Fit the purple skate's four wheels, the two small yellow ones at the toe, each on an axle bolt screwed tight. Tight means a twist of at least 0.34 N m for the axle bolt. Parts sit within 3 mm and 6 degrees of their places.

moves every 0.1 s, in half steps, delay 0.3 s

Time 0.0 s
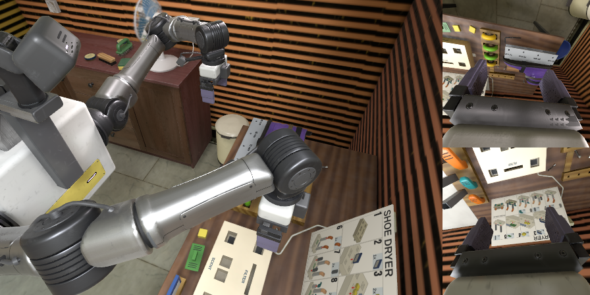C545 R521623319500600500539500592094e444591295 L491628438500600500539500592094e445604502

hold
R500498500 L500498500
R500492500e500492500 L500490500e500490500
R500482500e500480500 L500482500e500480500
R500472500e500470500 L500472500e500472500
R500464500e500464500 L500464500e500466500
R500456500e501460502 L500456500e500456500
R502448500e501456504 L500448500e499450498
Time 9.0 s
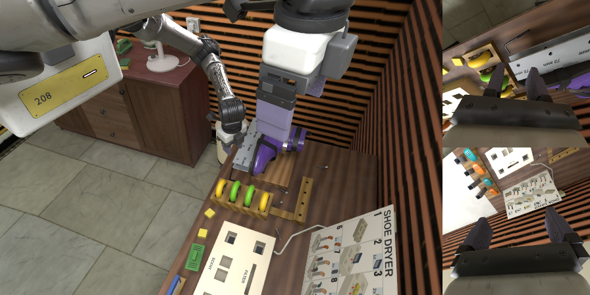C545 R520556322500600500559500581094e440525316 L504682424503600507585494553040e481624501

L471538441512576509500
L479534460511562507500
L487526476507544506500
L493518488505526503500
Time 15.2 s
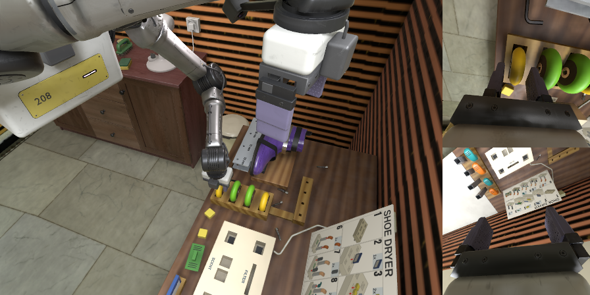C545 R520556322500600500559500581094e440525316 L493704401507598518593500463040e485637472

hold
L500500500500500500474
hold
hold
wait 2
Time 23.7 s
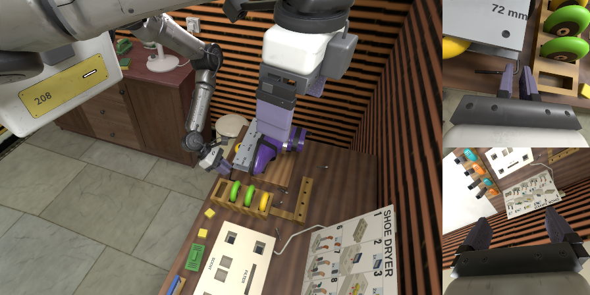C545 R520556322500600500559500581094e440525316 L500708422572565475467500406015e483627495

L519516488500506500500
L524520485500508500500
L527524484
L522522485
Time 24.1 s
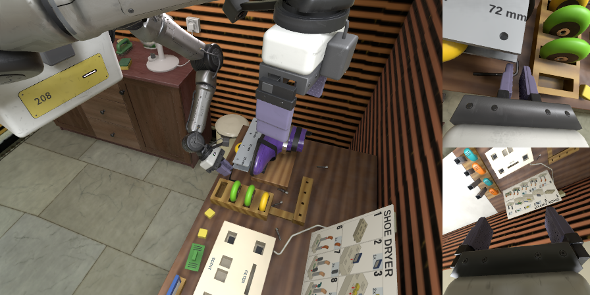C545 R520556322500600500559500581094e440525316 L502709421572565474466500406015e483627494

L515520489
L509514496500502500500
L504510499
hold
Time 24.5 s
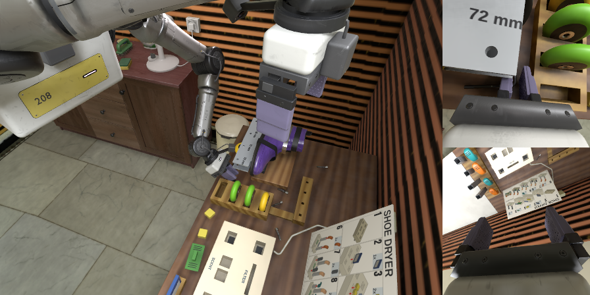C545 R520556322500600500559500581094e440525316 L507714418571565472463500407015e484629491

hold
hold
hold
L502500500500500500485
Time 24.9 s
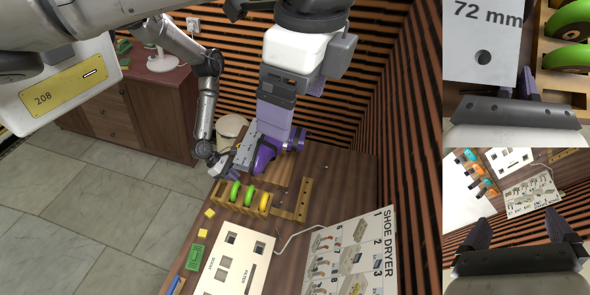C545 R520556322500600500559500581094e440525316 L508716417570565471462500408015e484630489

hold
hold
L500500500
hold
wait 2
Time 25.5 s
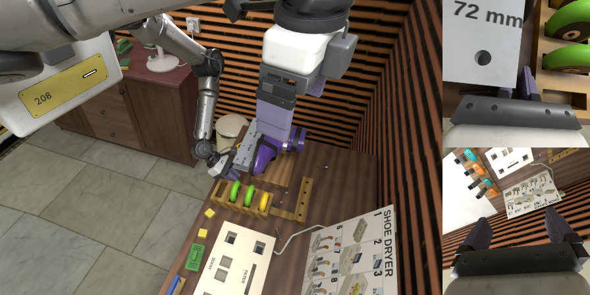C545 R520556322500600500559500581094e440525316 L508716417570565471462500408015e484630489

hold
L498500501500496500500
L497500505500492500500
L495498511500484502500
L495498519500472502500
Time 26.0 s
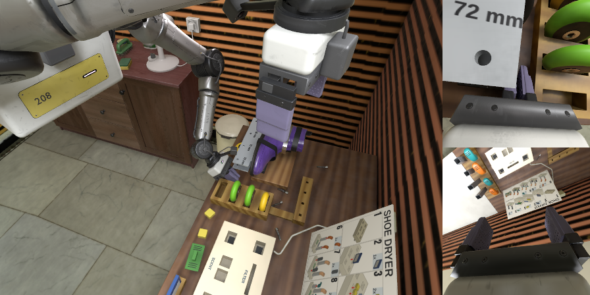C545 R520556322500600500559500581094e440525316 L508716417570565471462500408006e484630489

L492498525501464502500
L490500524500462500500
L493502521500468498500
L497504514500480498500
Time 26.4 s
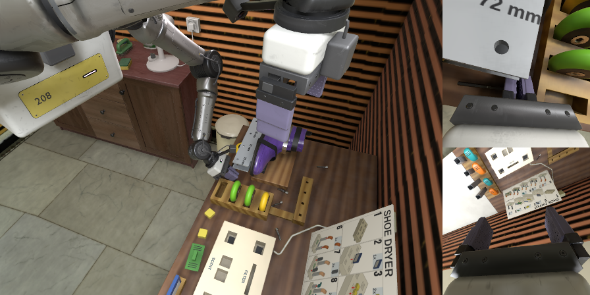C545 R520556322500600500559500581094e440525316 L507716420573566482476500403006e482631489

L499502506500490498500
hold
hold
L500502500500502500523
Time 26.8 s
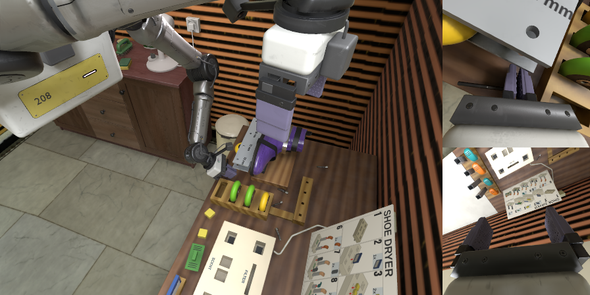C545 R520556322500600500559500581094e440525316 L506716424576565496496500400006e479634488

hold
L500502500500500500500
hold
L501500496
hold
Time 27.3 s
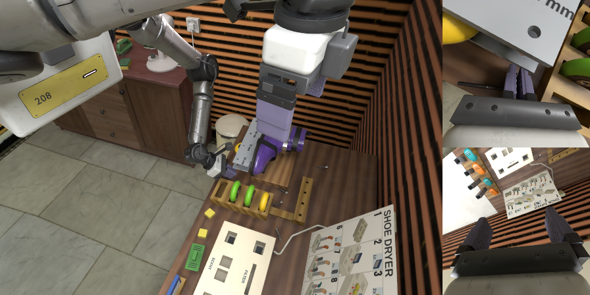C545 R520556322500600500559500581094e440525316 L506716424576565497496500400009e478635488

L501500496
L498496501e508496500
L493488504
L484476508500498502500
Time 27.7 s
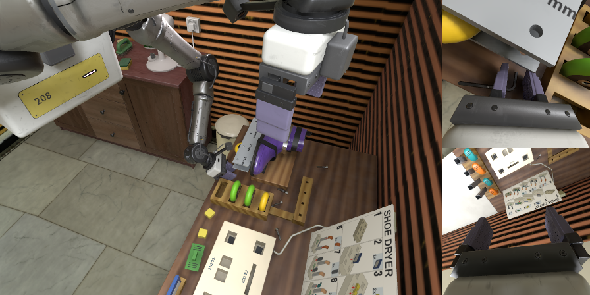C545 R520556322500600500559500581094e440525316 L506716424576565497496500400029e478635488

L471466516497496505500
L460452513489486512500
L455442506483476520500
L465438483476460531500
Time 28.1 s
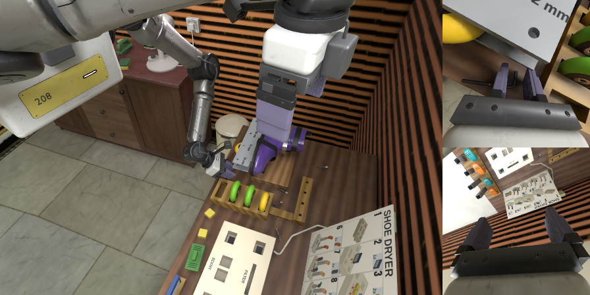C545 R520556322500600500559500581094e440525316 L504714425576565497497500400029e480633490

L483442461470446538500
L506450434469436542500
L526460418473432543500
L538470411482428541500
